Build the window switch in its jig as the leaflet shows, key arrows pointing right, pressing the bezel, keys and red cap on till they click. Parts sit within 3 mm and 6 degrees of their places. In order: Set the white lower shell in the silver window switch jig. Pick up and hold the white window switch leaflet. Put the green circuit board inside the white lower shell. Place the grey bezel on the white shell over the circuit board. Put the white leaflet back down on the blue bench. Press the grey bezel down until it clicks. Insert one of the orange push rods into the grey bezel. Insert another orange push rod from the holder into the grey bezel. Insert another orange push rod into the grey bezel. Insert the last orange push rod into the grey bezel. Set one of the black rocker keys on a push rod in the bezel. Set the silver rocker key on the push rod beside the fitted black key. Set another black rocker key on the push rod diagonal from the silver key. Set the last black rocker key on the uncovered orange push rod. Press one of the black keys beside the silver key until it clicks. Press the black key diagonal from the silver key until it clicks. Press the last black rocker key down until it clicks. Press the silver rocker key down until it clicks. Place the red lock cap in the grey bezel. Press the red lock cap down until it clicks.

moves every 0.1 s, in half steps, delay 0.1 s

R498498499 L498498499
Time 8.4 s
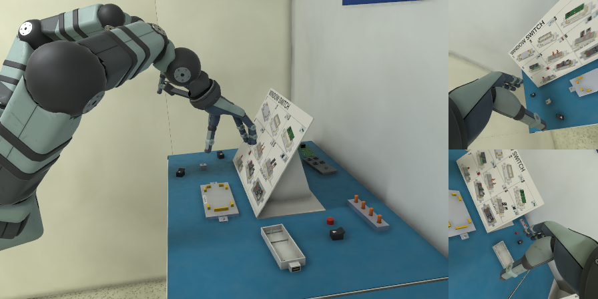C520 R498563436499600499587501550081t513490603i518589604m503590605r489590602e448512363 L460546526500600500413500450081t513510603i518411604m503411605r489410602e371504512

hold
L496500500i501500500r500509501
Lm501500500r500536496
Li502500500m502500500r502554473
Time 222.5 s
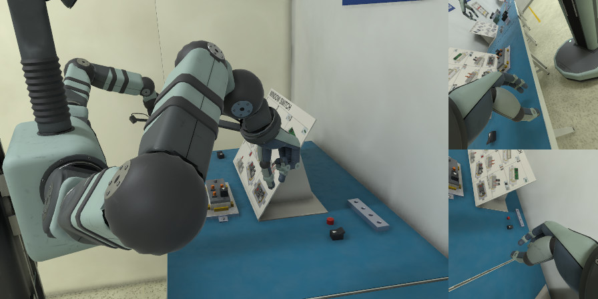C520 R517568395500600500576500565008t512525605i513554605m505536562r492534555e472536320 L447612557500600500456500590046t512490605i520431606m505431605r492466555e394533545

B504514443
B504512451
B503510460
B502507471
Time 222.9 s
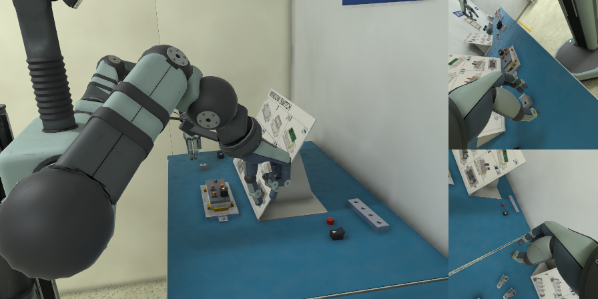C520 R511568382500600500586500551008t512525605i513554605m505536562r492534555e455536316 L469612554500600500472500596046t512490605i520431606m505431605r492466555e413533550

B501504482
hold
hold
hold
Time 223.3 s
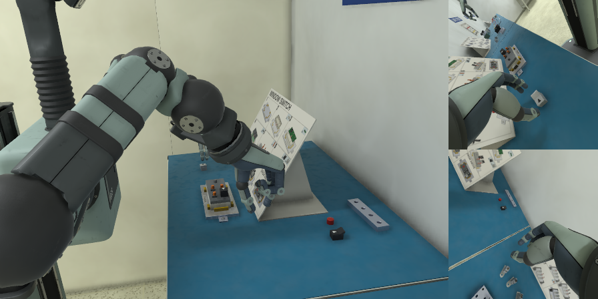C520 R509568379500600500588500547008t512525605i513554605m505536562r492534555e452536315 L475612552500600500476500597046t512490605i520431606m505431605r492466555e417533551

hold
hold
L503498494
L505498491
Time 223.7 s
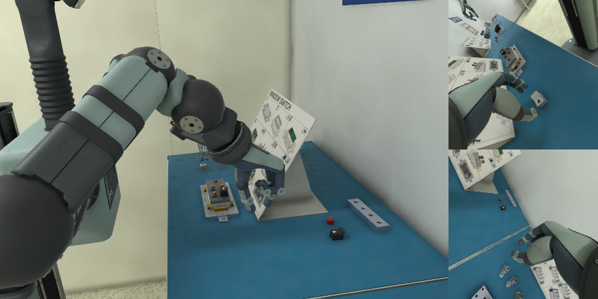C520 R509568379500600500588500547008t512525605i513554605m505536562r492534555e452536315 L475612552500600500476500597046t512490605i520431606m505431605r492466555e417533551

L503498492
L501498496
hold
hold
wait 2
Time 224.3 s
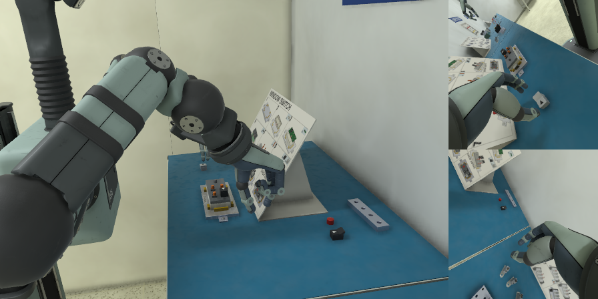C520 R509568379500600500588500547008t512525605i513554605m505536562r492534555e452536315 L476612551500600500476500597046t512490605i520431606m505431605r492466555e417533551

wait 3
L494512497500502500500
L491526495
L493534495500502498500
L494534497
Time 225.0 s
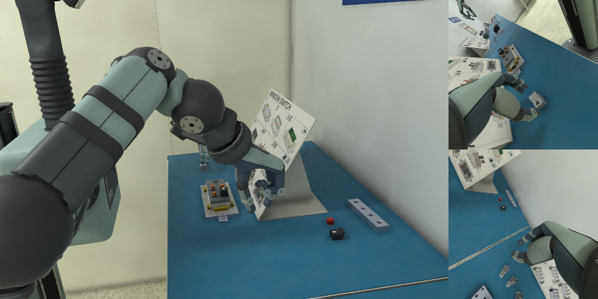C520 R509568378500600500588500547008t512525605i513554605m505536562r492534555e452536315 L475616550500600500477500597046t512490605i520431606m505431605r492466555e417534551

L496530498
L498522498
L498510500
L498502500
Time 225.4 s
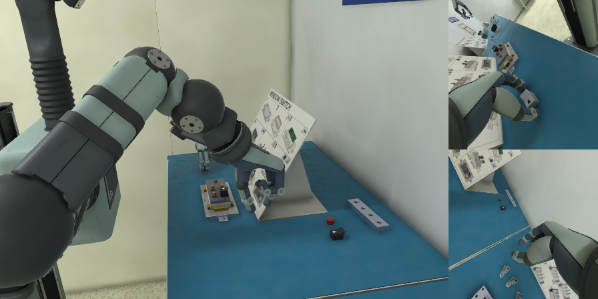C520 R509568379500600500588500547008t512525605i513554605m505536562r492534555e452536315 L475622550500600500477500597046t512490605i520431606m505431605r492466555e418538553

hold
Lt500497500i500502500m500502500
Lt500494500i500505500m500505500
Lt500494500
Lt500495500i500506500m500505500
Lt500496500i500506500m500505500
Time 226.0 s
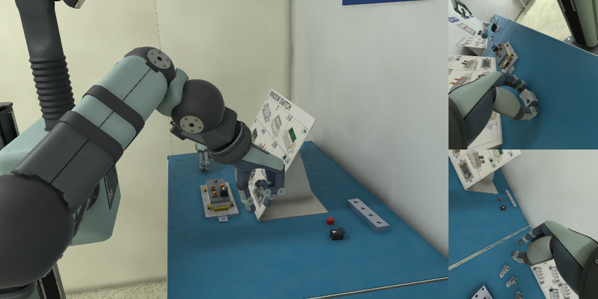C520 R509568379500600500588500547008t512525605i513554605m505536562r492534555e452536315 L475622550501600500477500597038t513485605i520435606m505435605r492466555e418538553

Lt500496500i500506500m500505500
Lt500496500i500506500m500505500
Lt500496500i500507500m500505500
Lt500495500i500507500m500505500
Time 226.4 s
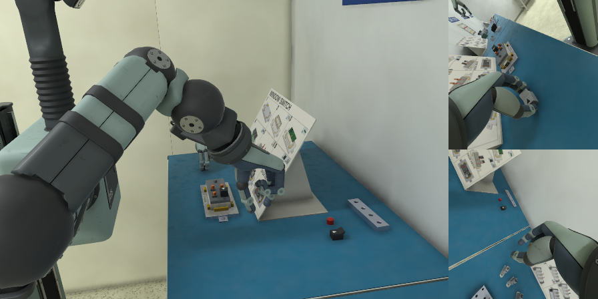C520 R509568379500600500588500547008t512525605i513554605m505536562r492534555e452536315 L475622550501600500477500597026t513480605i520443606m505441605r492466555e418538553

Lt500500499i499502500m500505500
Lt500498500i499503499m500501500
Lt501492498i499505498m500502499
Lt501486497i499507498m500503498r500500498
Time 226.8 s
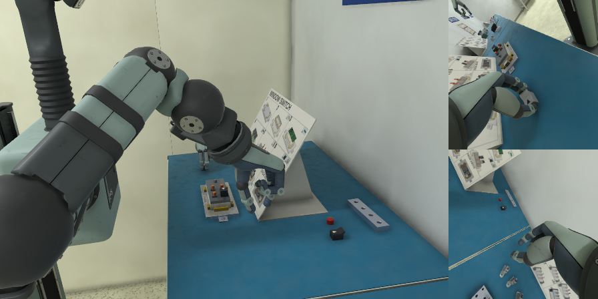C520 R509568379500600500588500547008t512525605i513554605m505536562r492534555e452536315 L475622550501600500477500597024t512481605i520446606m505445606r492466555e418538553

Lt502482496i499509498m500506498
Lr500500497
Lt502484496m500506498
Lt502485496r500500498
